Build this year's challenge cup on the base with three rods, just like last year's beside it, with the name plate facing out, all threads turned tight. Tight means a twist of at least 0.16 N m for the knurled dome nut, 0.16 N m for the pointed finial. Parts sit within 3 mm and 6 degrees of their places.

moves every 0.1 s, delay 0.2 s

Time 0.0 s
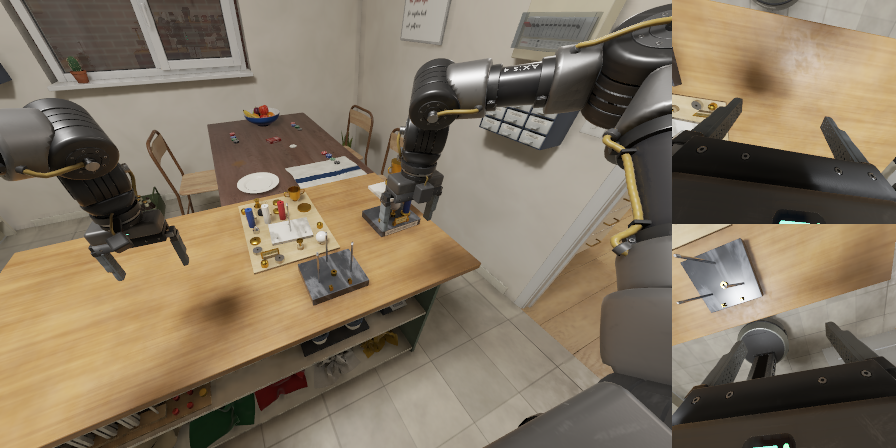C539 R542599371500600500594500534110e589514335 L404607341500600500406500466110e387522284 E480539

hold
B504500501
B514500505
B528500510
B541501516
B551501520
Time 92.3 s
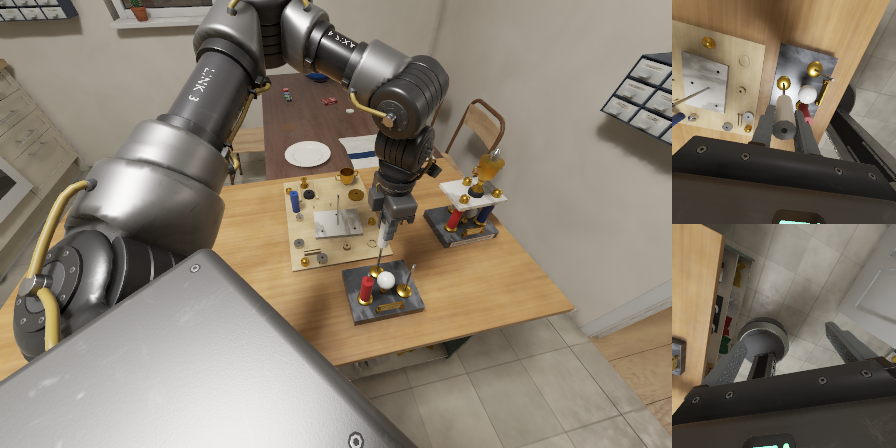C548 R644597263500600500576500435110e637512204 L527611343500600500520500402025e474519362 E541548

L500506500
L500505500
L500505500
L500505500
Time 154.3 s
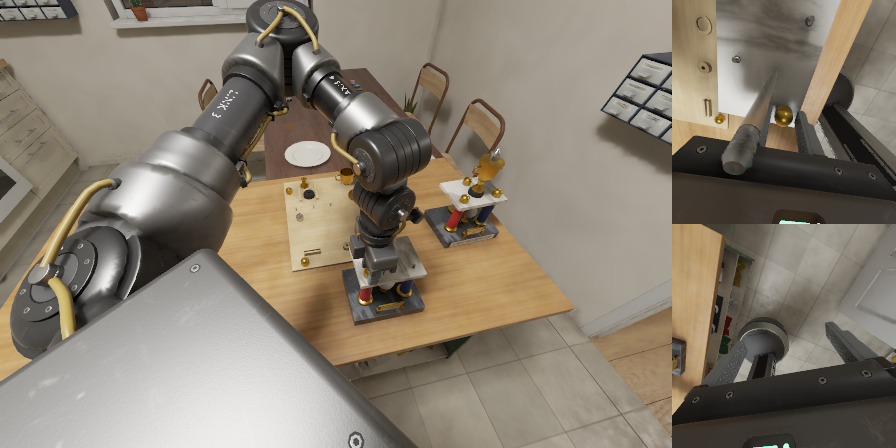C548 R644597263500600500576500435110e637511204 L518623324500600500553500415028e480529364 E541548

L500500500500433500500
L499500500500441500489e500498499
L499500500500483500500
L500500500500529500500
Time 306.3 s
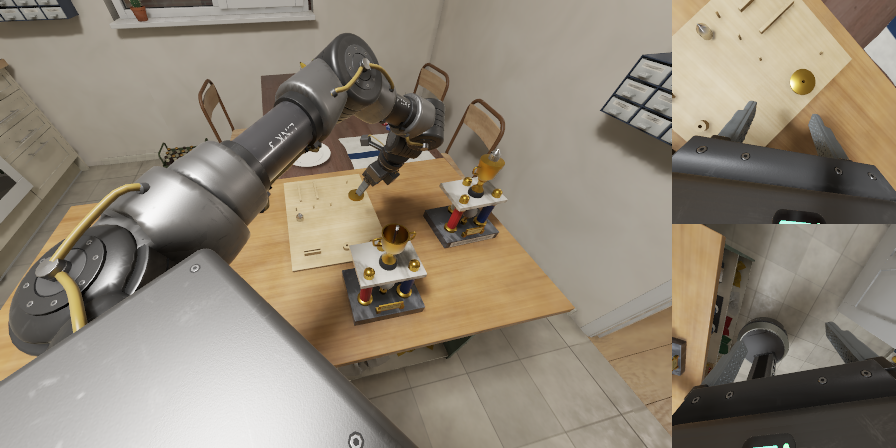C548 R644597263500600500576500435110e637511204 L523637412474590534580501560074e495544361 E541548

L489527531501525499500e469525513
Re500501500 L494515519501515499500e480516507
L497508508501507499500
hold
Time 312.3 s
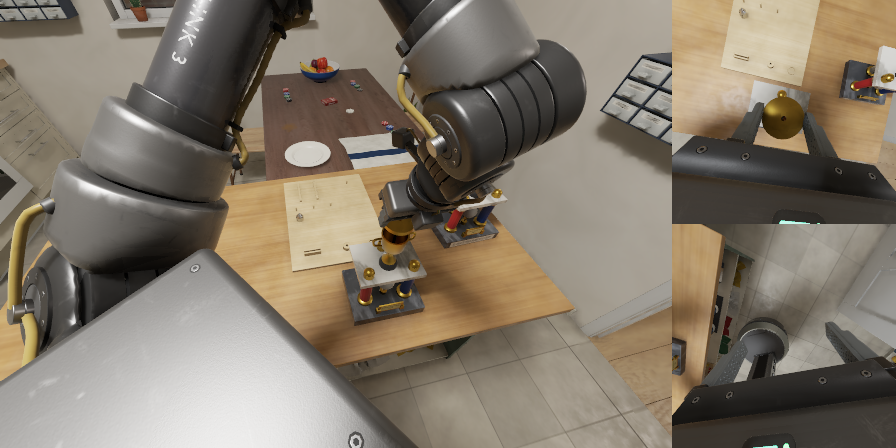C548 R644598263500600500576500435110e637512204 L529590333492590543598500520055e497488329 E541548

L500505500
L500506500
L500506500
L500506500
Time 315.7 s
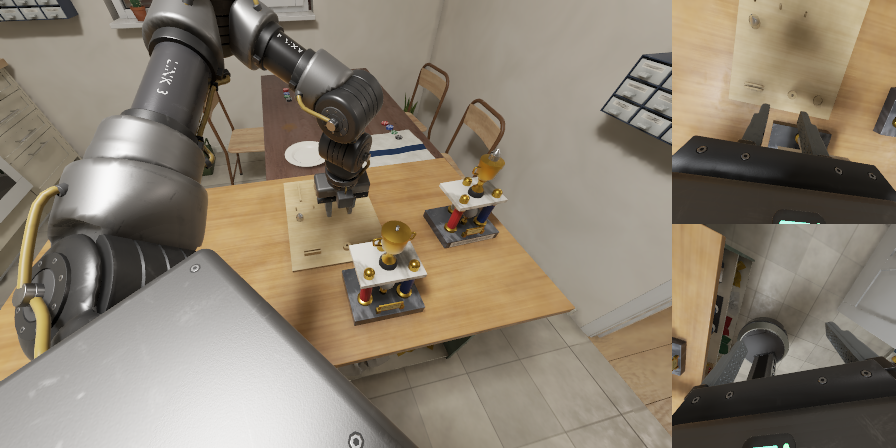C548 R644598263500600500576500435110e637512204 L498620368496598520598500520039e446523366 E541548

L460539543492500498500e457546501
L461538542493500498500e467542499
L462538541493500498500e477534498
L469532536494500498500e489524499
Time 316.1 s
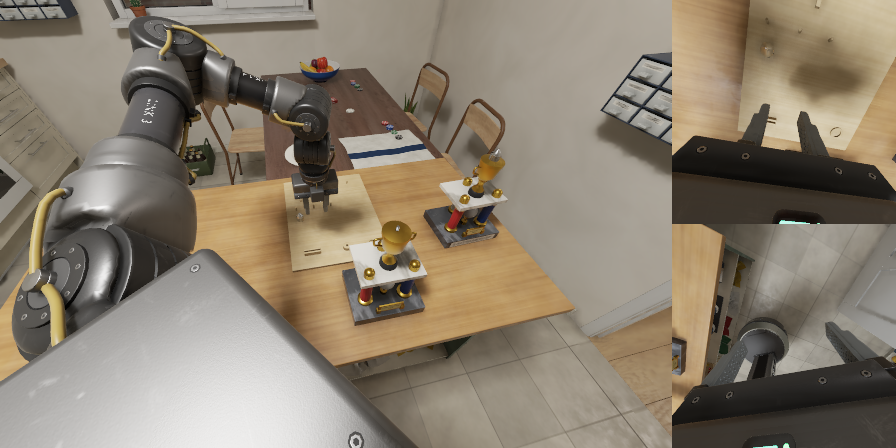C548 R644598263500600500576500435110e637512204 L480637386498600507598500520039e429542367 E541548

L477523527495500498500
L488512516
hold
hold
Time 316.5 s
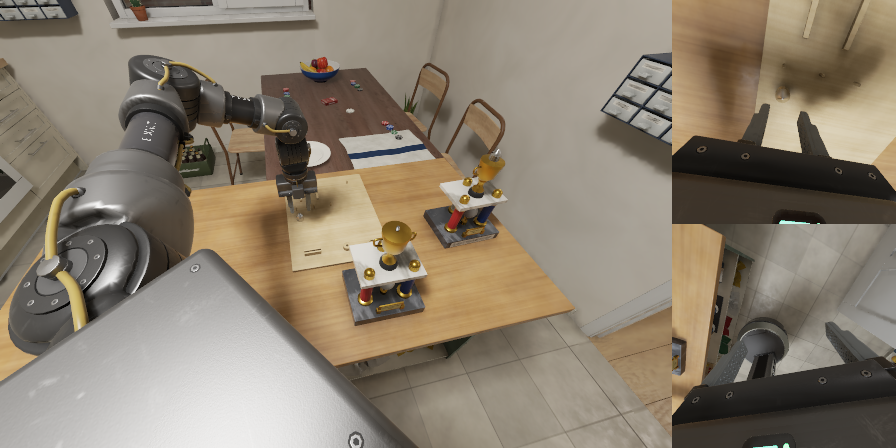C548 R644598263500600500576500435110e637512204 L470647396500600500598500520039e426549366 E541548

L501499500
hold
hold
hold
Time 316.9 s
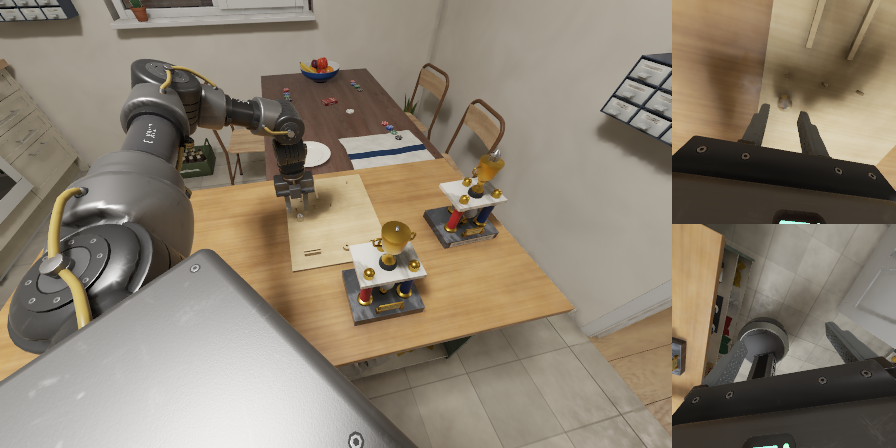C548 R644598263500600500576500435110e637512204 L470648398500600500598500520039e425549367 E541548

hold
L501499499
hold
L501500500
hold
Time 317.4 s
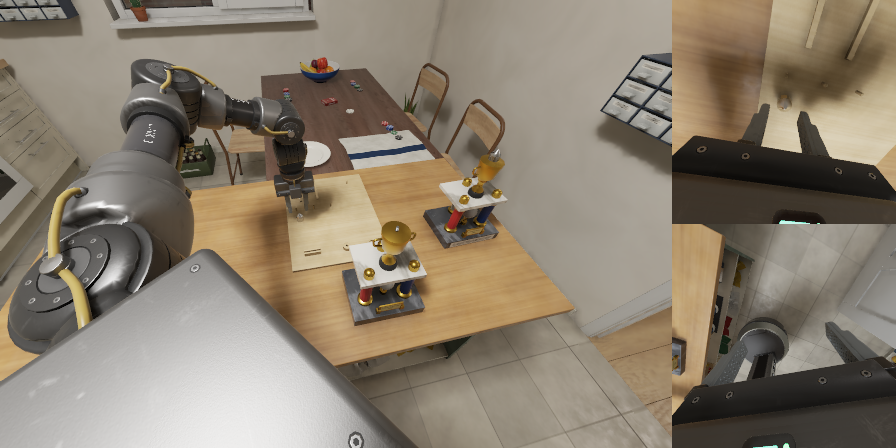C548 R644598263500600500576500435110e637512204 L470647397500600500598500520039e425549367 E541548

hold
L500505500
L500512499
L500521499e504516501
L501525500e504519503
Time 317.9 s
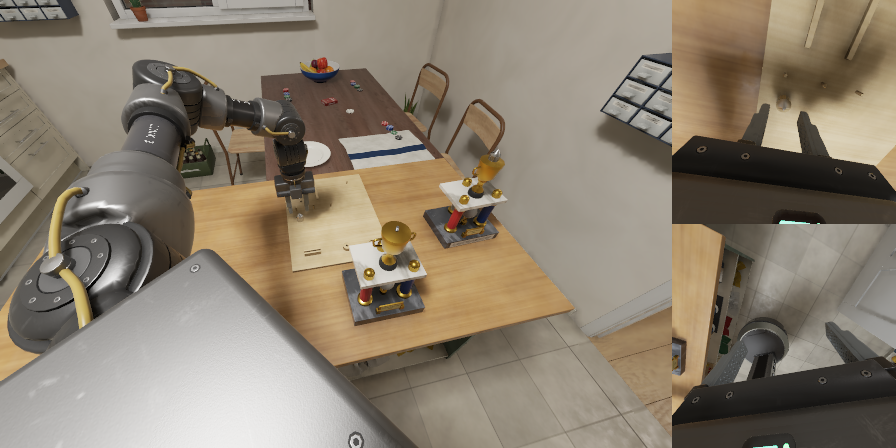C548 R644598263500600500576500435110e637512204 L470649398500600500598500520039e426550367 E541548

L500522500
L500515500500500500500
hold
hold
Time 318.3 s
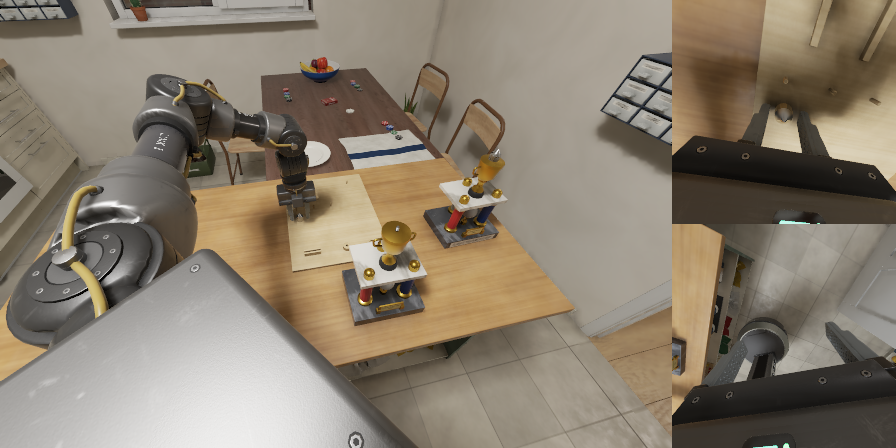C548 R644598263500600500576500435110e637512204 L470658397500600500598500520039e428555367 E541548

hold
L500500500500500500460
hold
hold
hold
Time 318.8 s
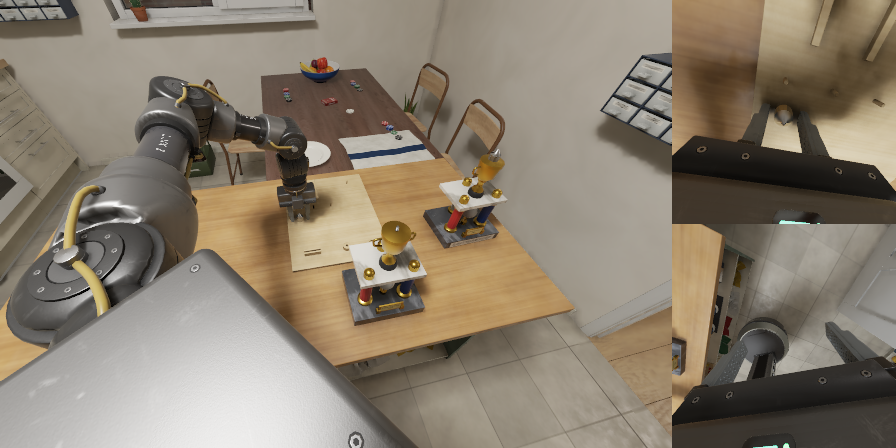C548 R644598263500600500576500435110e637512204 L470658397500600500598500520039e428556368 E541548

hold
hold
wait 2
L501493498
L505484494
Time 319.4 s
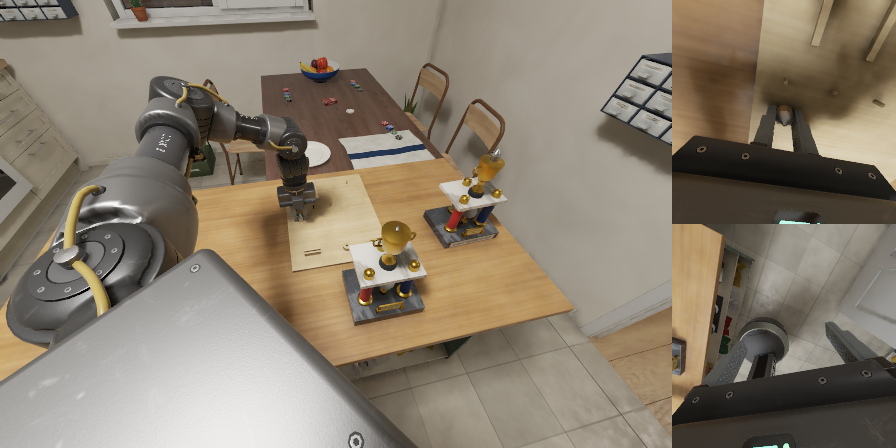C548 R644598263500600500576500435110e637512204 L470658397500600500598500520022e428556368 E541548

L513470485
L522460475
L531455466
L536453461e512476502
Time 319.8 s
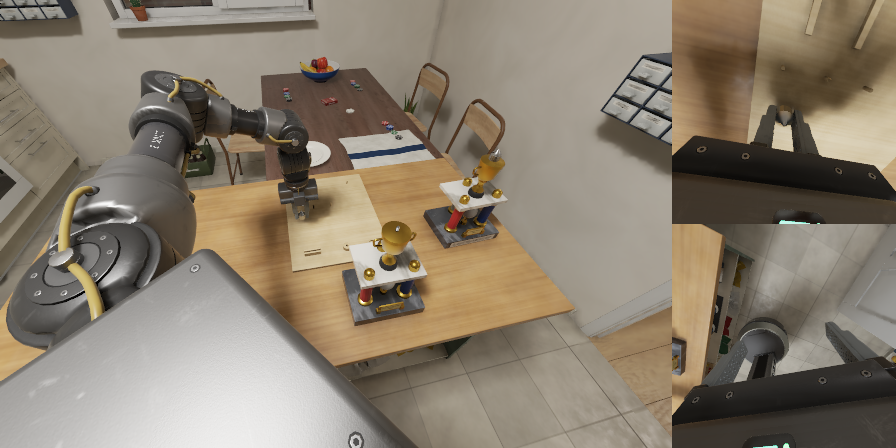C548 R644598263500600500576500435110e637512204 L476646391500600501598499520022e426551367 E541548

L539453458e520472503
L539453458e526464502
L539453457e532458500
L538454457e533457498
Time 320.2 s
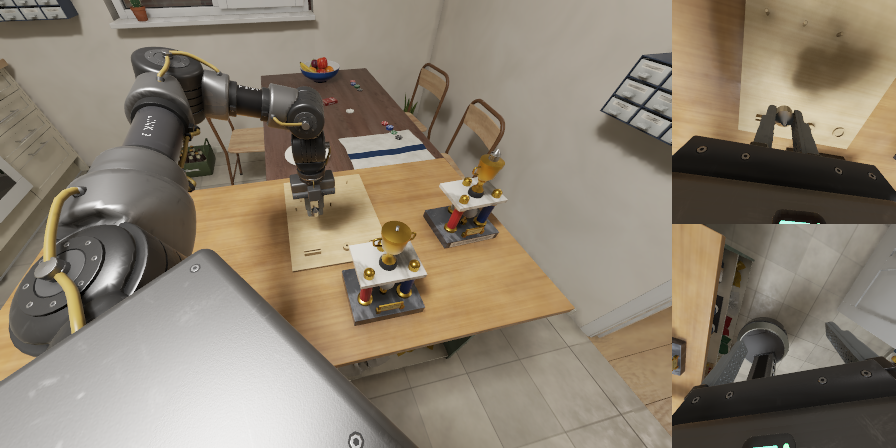C548 R644598263500600500576500435110e637512204 L489631377500600501598499520022e432541368 E541548

L538454456e536457495
L538454456e538454491
L539453457e540455487
L539453457e539459485
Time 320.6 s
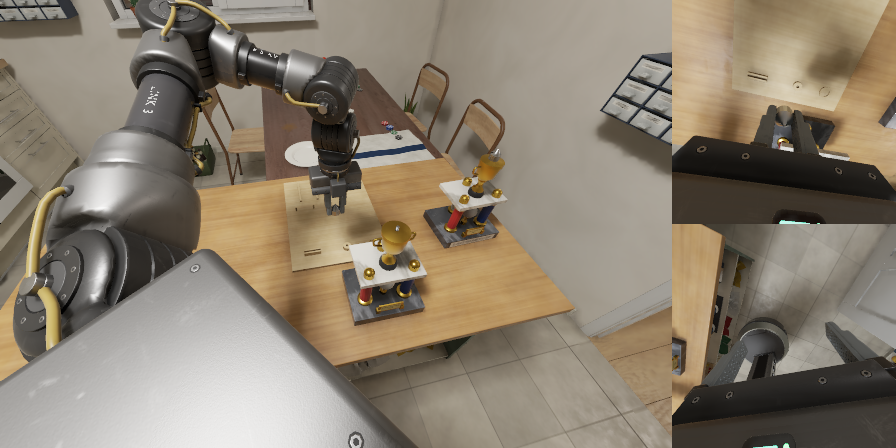C548 R644598263500600500576500435110e637512204 L503613361500600501598500520022e446524366 E541548

L539453457e539462482
L539453456e538455475
L537457458e537457472
L535463461e534465474
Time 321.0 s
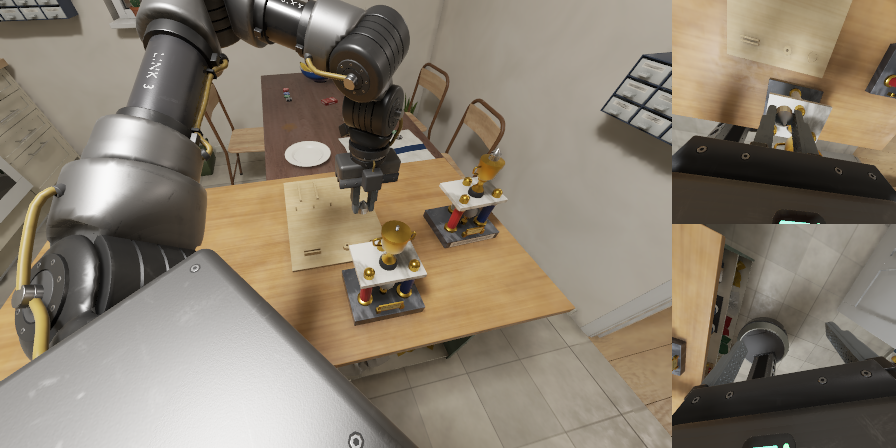C548 R644597263500600500576500435110e637512204 L518595345500600501598500520022e460507359 E541548

L527481469e528482483
L519500480
L509513491
L503516498
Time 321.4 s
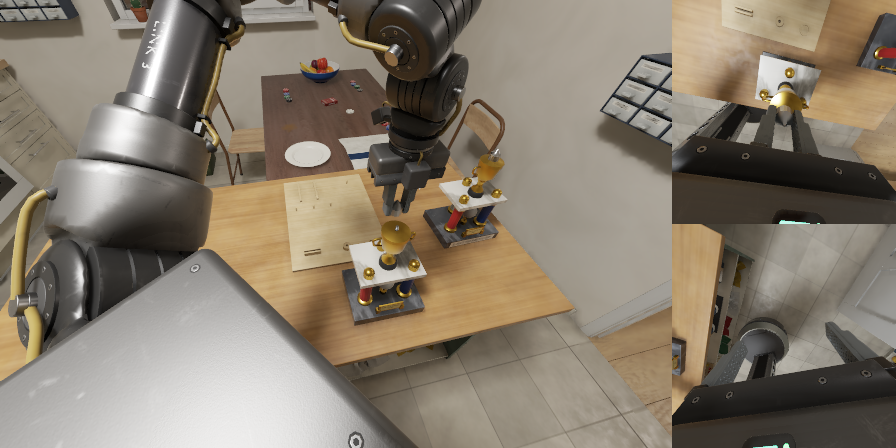C548 R644598263500600500576500435110e637512205 L528586333500600501598500520022e471499352 E541548

L500511500
hold
L500500499
hold
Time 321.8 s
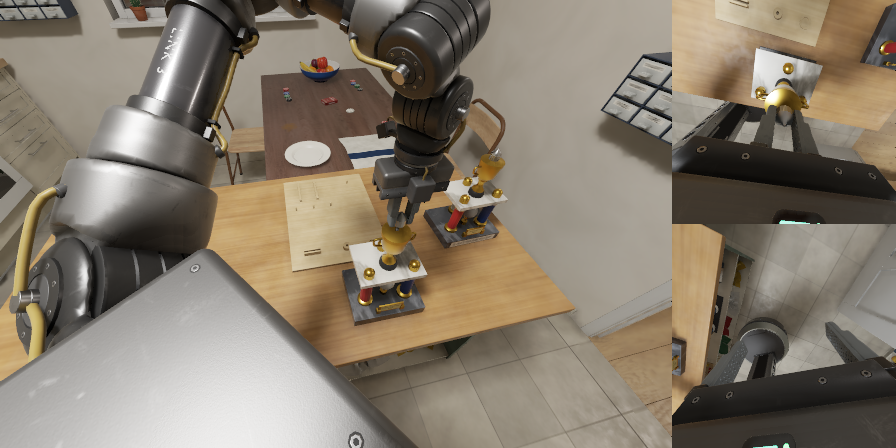C548 R644597263500600500576500435110e637512204 L530591332500600500598500520022e474501353 E541548

hold
hold
hold
L499500500
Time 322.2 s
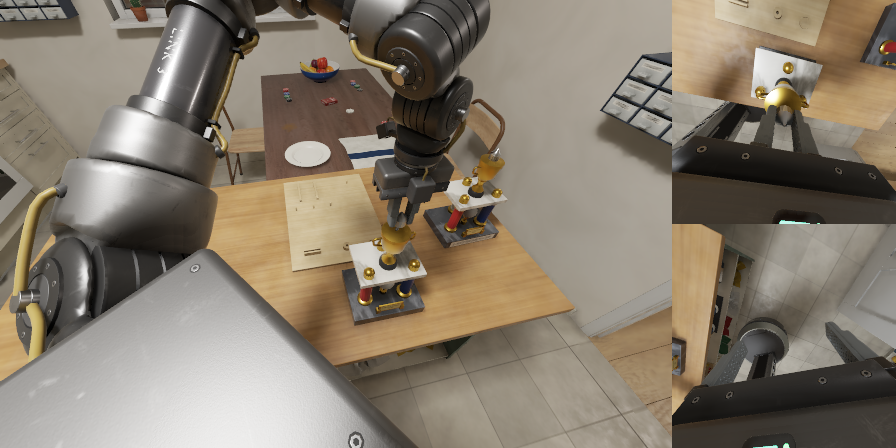C548 R644597263500600500576500435110e637512204 L530591332500600500598500520022e474501353 E541548

L499500500
hold
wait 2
L499501500
L499503499
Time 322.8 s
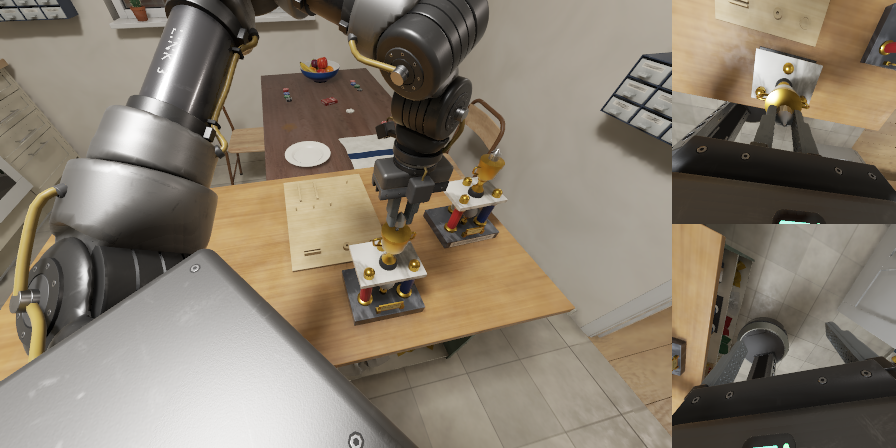C548 R644597263500600500576500435110e637512204 L529591332500600500598500520022e474501353 E541548

L500505499
L500505500
L500505500
L500505500
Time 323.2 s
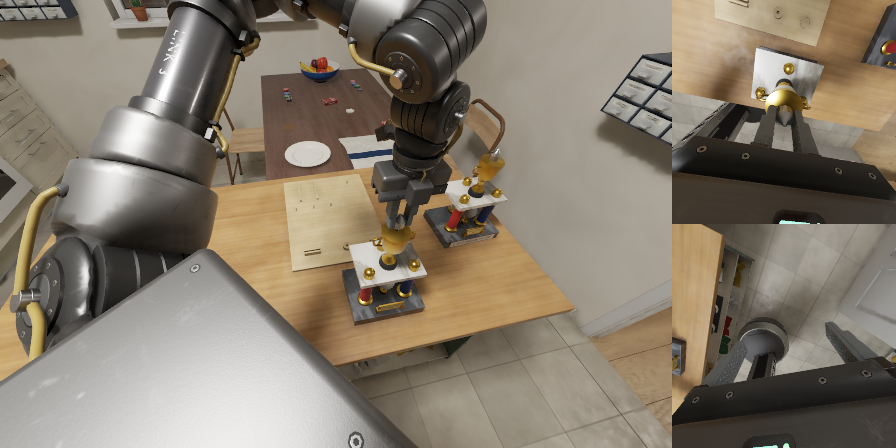C548 R644597263500600500576500435110e637512204 L529592332500600500598500520022e474502354 E541548

L499506500
L500505500
hold
hold
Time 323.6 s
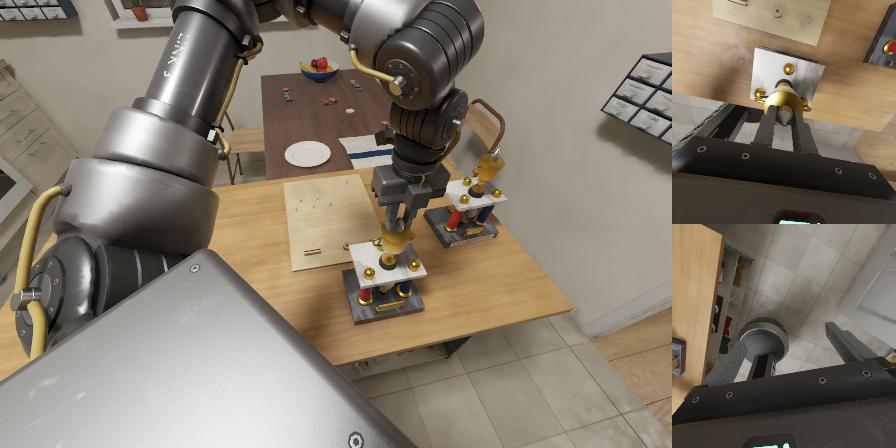C548 R644597263500600500576500435110e637512204 L529594332500600500598500520022e475504354 E541548

L499502500500524500500
L499502500500548500500e501497498
L499502500500564500500
L500502500500565500500
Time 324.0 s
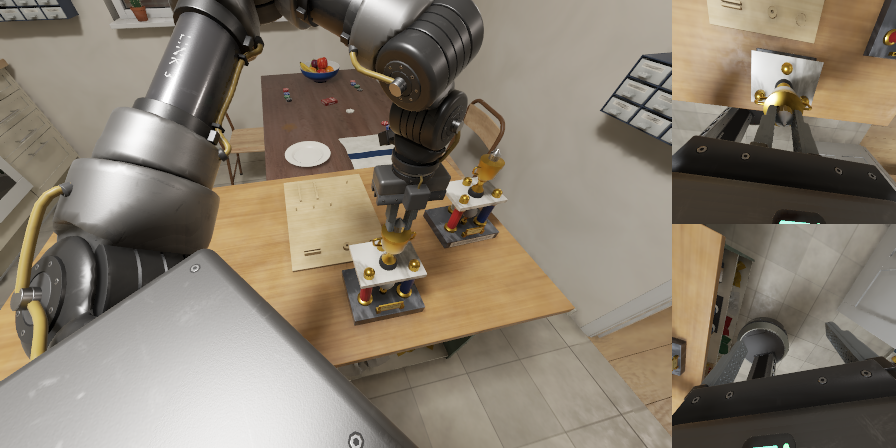C548 R644598263500600500576500435110e637512204 L529594332500600500598500482022e475503354 E541548

L500502500500567500500e501497497
L500502500500567500500
L499501500500567500500
L499501500500566500500
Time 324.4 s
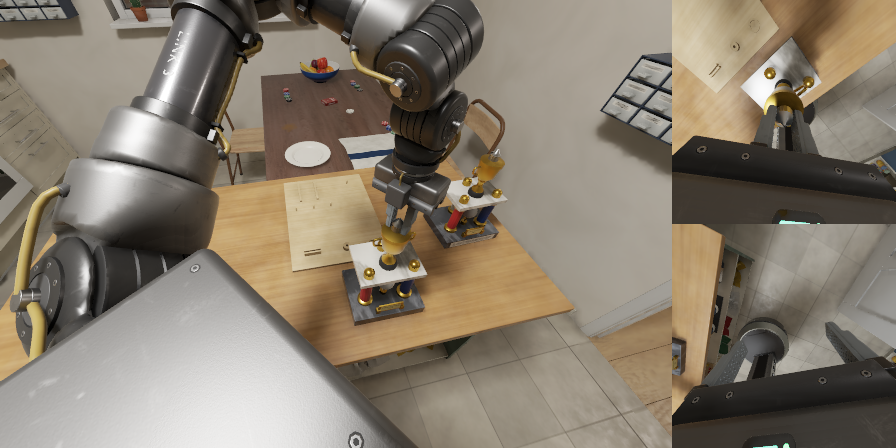C548 R644597263500600500576500435110e637512204 L530594332500600500549500413022e475502353 E541548

L499501500500566500500e500496497
L499501500500566500500
L499501500500567500500
L499501500500567500500e500496498
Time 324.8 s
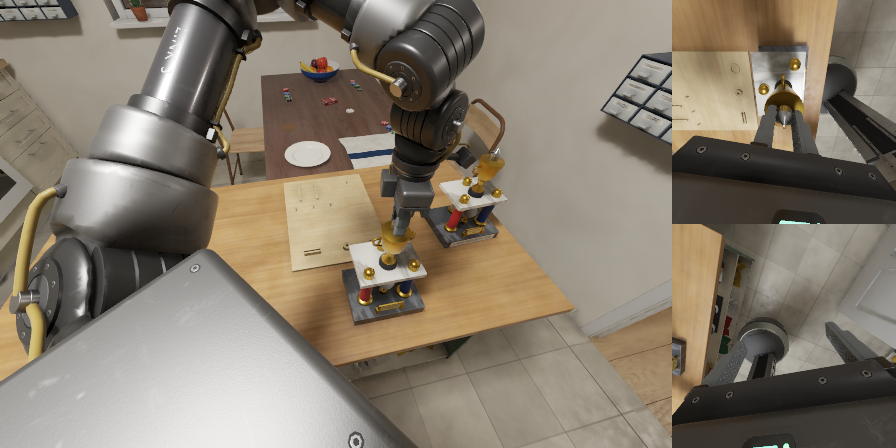C548 R644597263500600500576500435110e637512204 L529594332500600500465500406022e475500352 E541548

L499501500500567500500
L499501500500566500504
L499501500500566500500e500496498
L499501500500559500510
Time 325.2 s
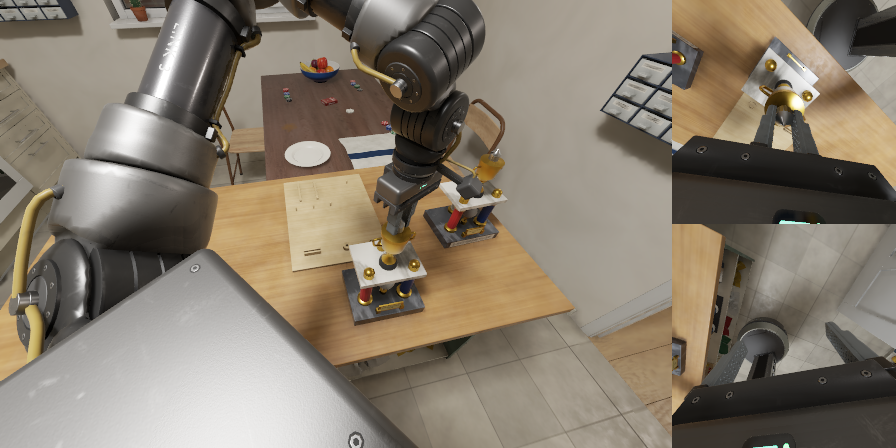C548 R644598263500600500576500435110e637512204 L529594332500600500406500467022e475499351 E541548

L499501500500517500507
L500500500500470499500e498501501
L500499501500440500500
L500499501500433500500
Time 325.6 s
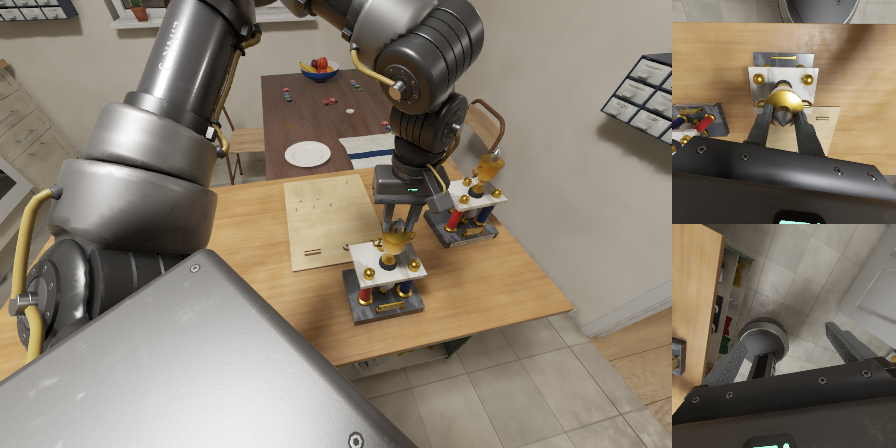C548 R644598263500600500576500435110e637512204 L529595332500600500401500485029e476499351 E541548

L500499500500433500500e499504503
L500500500500433500500
L500500500500432500500e499502502
L500500500500432500500
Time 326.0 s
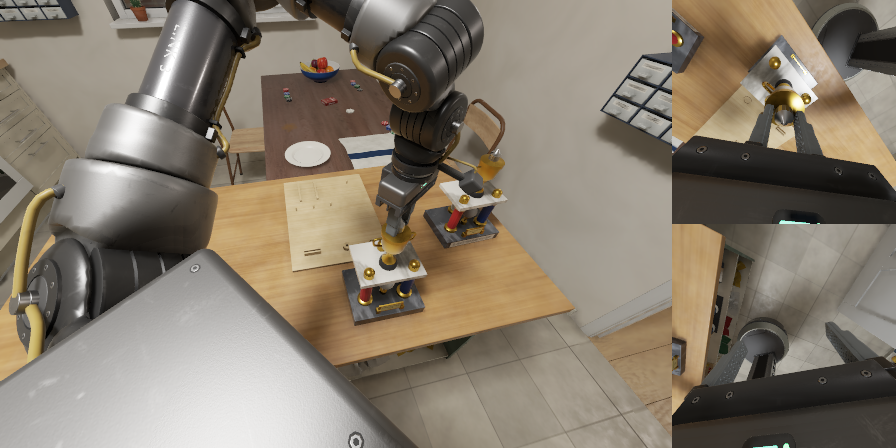C548 R644597263500600500576500435110e637512204 L529594332500600500460500409029e475500352 E541548

L500500500500433500500
L500500500500433500500e500503502
L500500500500433500500
L500500500500432500500
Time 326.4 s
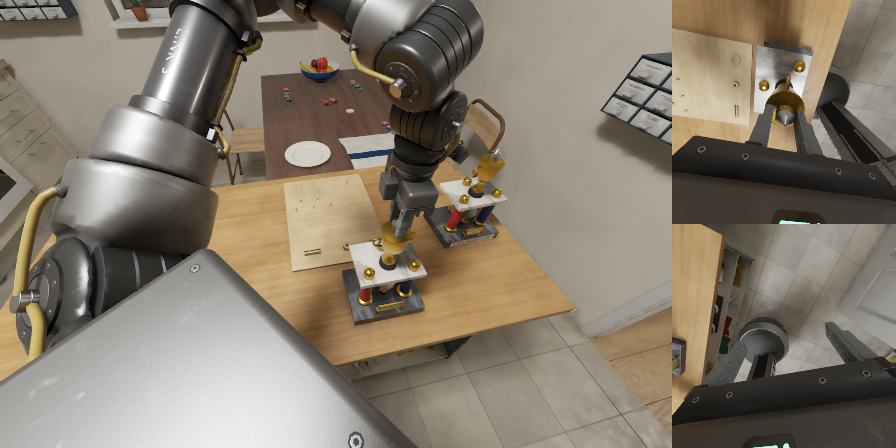C548 R644597263500600500576500435110e637512204 L529595332500600500536500407029e475502353 E541548

L500500499500432500500e500503502
L500500500500433500500
L500500500500433500500
L500500500500433500500e501503502
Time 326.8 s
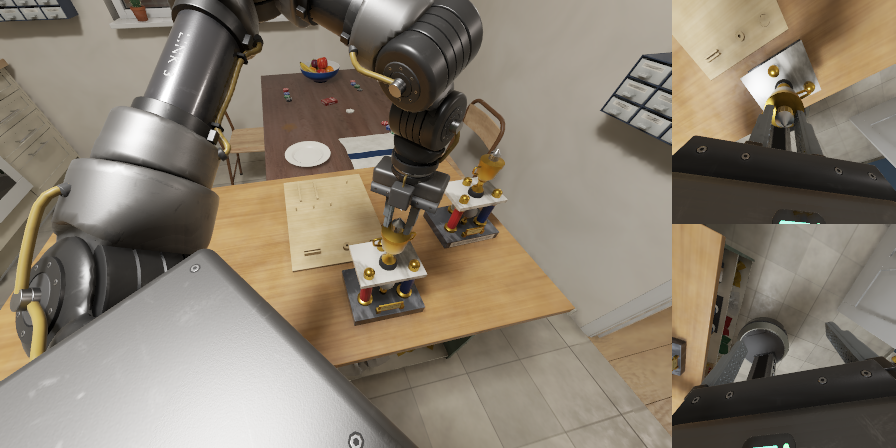C548 R644598263500600500576500435110e637512204 L529595332500600500598500481029e475503354 E541548

L499500500500432501500
L499500499500432501500
L500500499500433500500e500503502
L500500500500433500500
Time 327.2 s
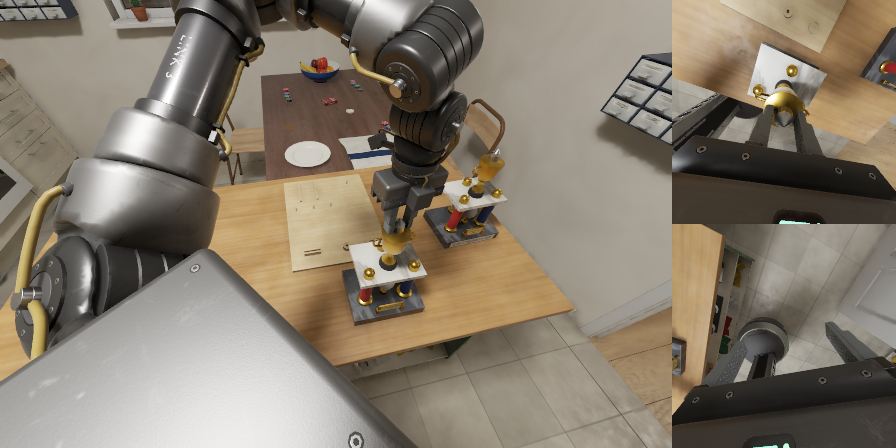C548 R644598263500600500576500435110e637512204 L529595332500600500576500565029e475505355 E541548

L500500500500433500500
L500500500500432500500e499503502
L500500500500432500500
L500500500500436500500
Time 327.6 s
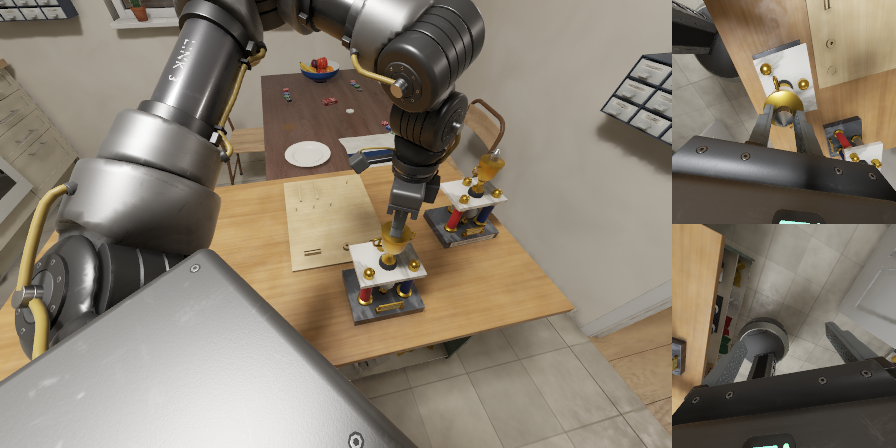C548 R644597263500600500576500435110e637512204 L529594332500600500498500600029e475506355 E541548

L500500500500457500500e499501502
hold
hold
L499500499
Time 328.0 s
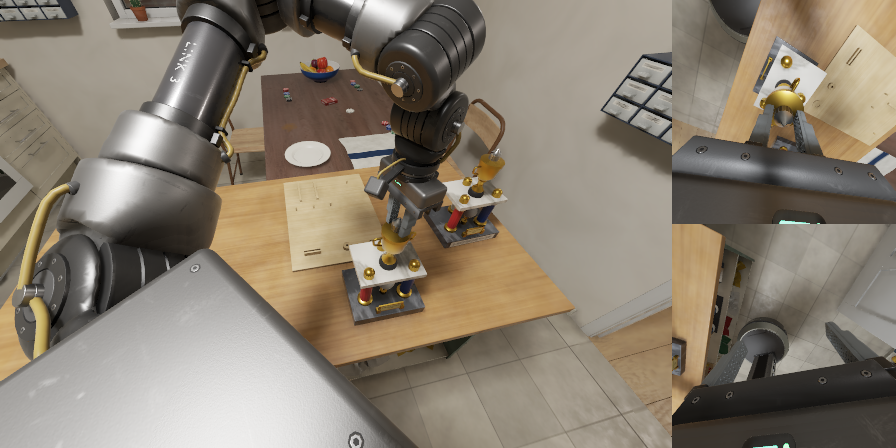C548 R644597263500600500576500435110e637512204 L529595332500600500450500587029e475506356 E541548

hold
L500500500500513500488
L500500500500537500500
L500500500500557500500e499497498
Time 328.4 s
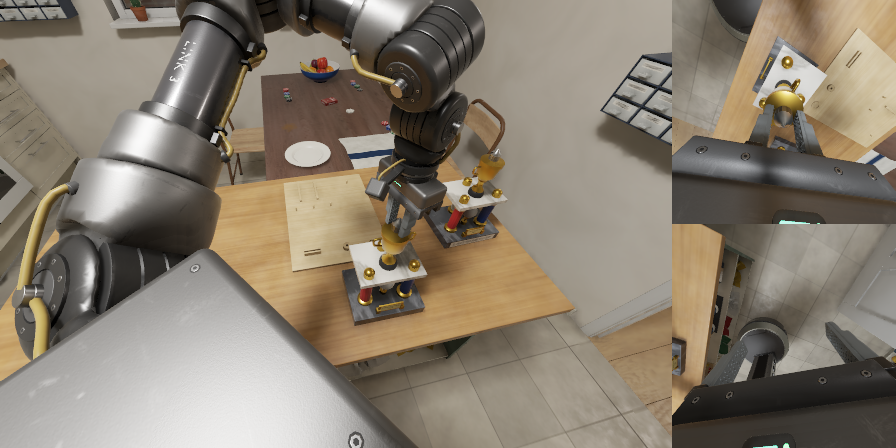C548 R644598263500600500576500435110e637512204 L529595332500600500460500592029e475506356 E541548

L500500500500566500500
L499500500500567500500
L499500500500568500500e499496498
L499500500500568500494
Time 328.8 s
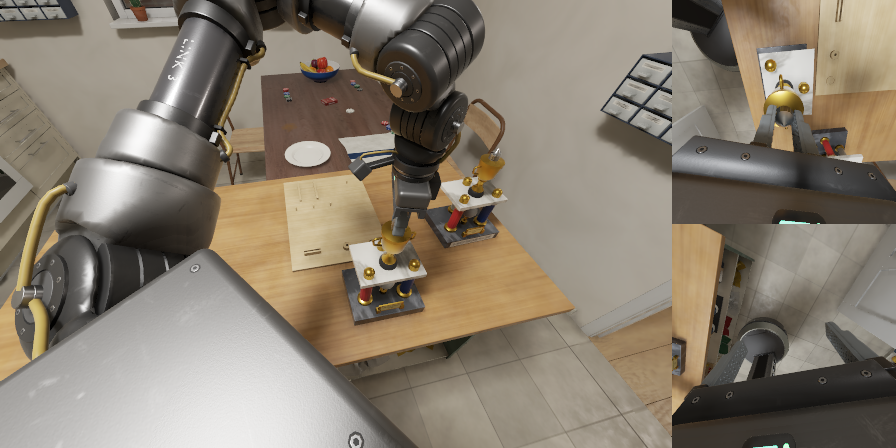C548 R644597263500600500576500435110e637512204 L529594332500600500533500595022e475505355 E541548

L499500500500567500500
L499500500500567500500e500495497
L499500500500567500500
L499500500500567500500
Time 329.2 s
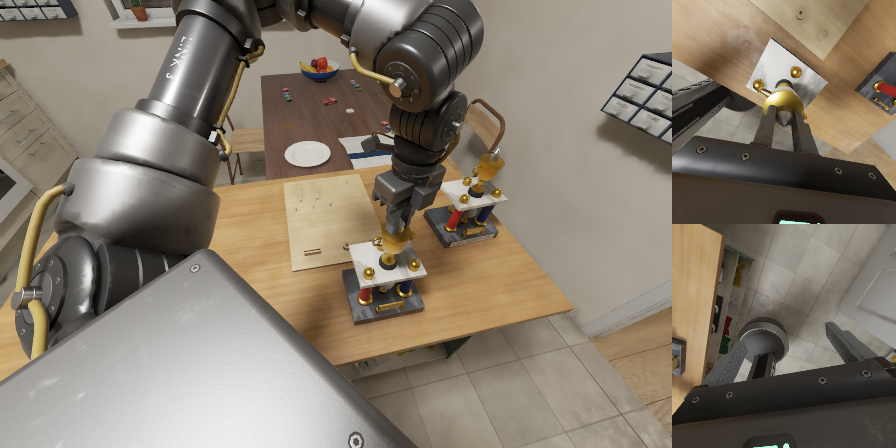C548 R644597263500600500576500435110e637512204 L529595332500600500598500522022e475504354 E541548

L499500500500567500500e500496498
L499500500500567500500
L499500500500567500500
L499500500500567500500e500496497
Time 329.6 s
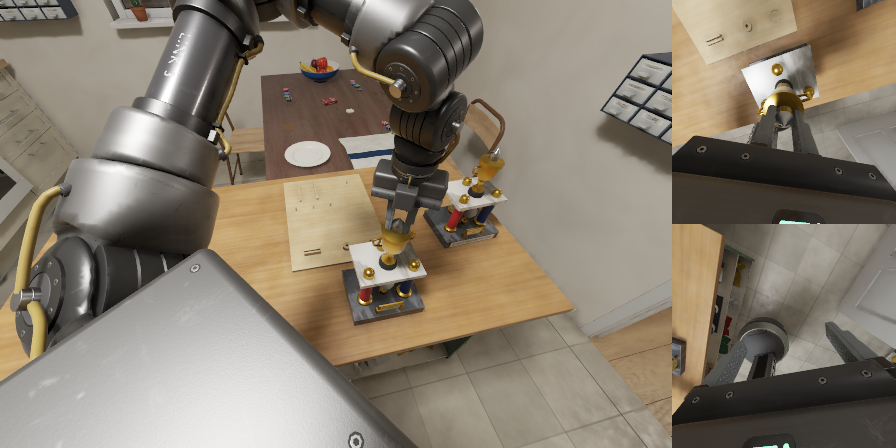C548 R644598263500600500576500435110e637512204 L529595332500600500585500447022e475503353 E541548

L499500500500568500500
L499500500500567500500
L499500500500568500500e499496498
L499500500500568500500
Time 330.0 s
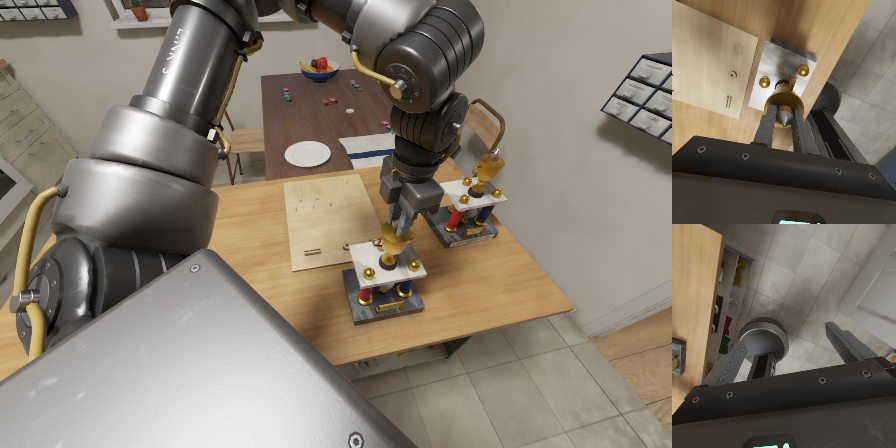C548 R644598263500600500576500435110e637512204 L529595332500600500501500400022e475501353 E541548

L499500500500567500500
L499500500500568500500e499496497
L499500500500567500500
L499500500500568500500
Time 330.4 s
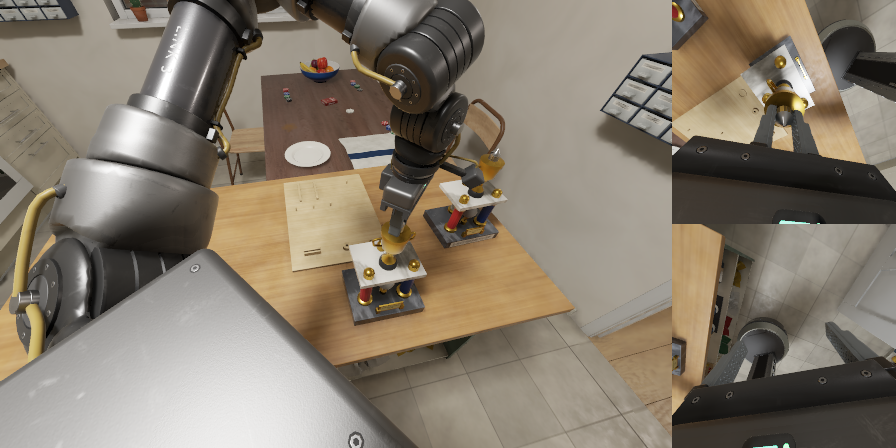C548 R644597263500600500576500435110e637512204 L529595332500600500422500437022e475500352 E541548

L499500500500568500500e500496497
L499500500500541500510
L499500500500493500506
L499499500499452500500
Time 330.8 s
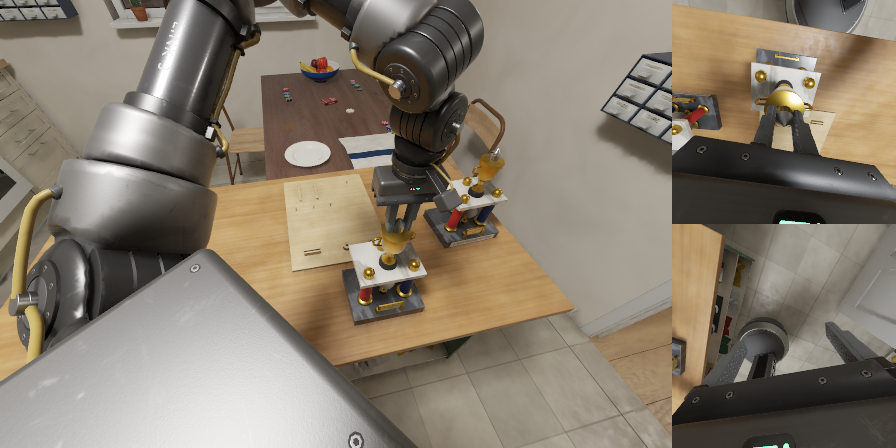C548 R644597263500600500576500435110e637512204 L529595332500600500400500502022e475498350 E541548

L500499501500434500500e499503503
L500500501500432500500
L500500500500432500500e501502501
L500500499500433500500
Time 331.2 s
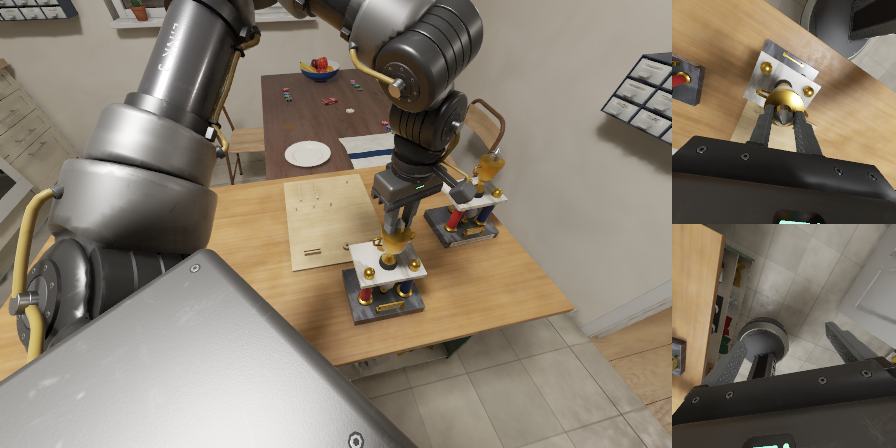C548 R644597263500600500576500435110e637512204 L529595332500600500432500427028e475500351 E541548

L500500500500432500500
L500500500500433500500e500503502
L500500500500432500500
L500500500500432500500
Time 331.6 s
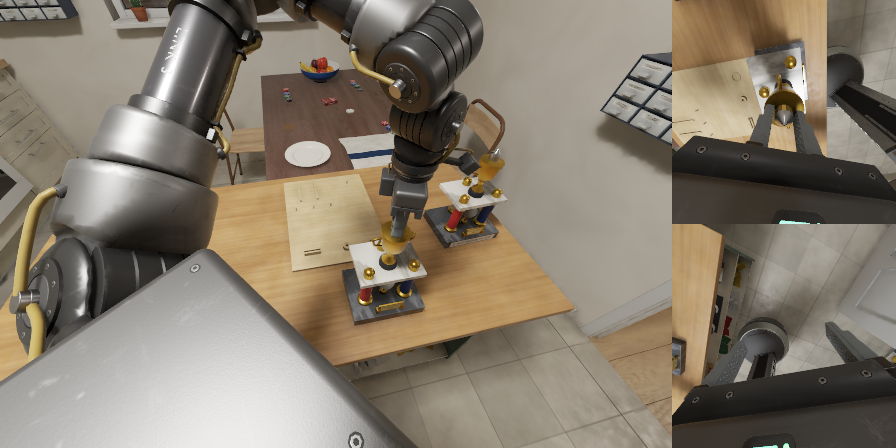C548 R644597263500600500576500435110e637512204 L529595332500600500514500401028e475501353 E541548

L500500499500433500500e500503502
L500500500500433500500
L500500500500433500500
L500500500500432500500e500503502
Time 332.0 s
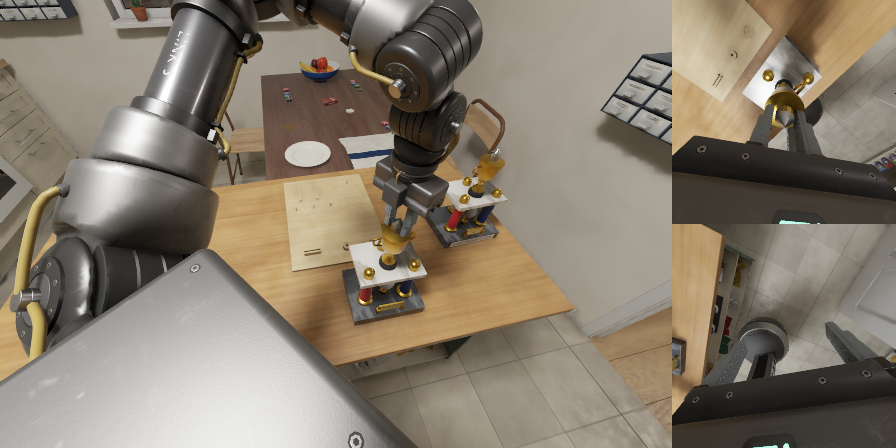C548 R644597263500600500576500435110e637512204 L529595332500600500586500449028e475502353 E541548

L500500500500432500500
L500500500500432501500
L500500500500433500500e501503502
L500500500500434500500
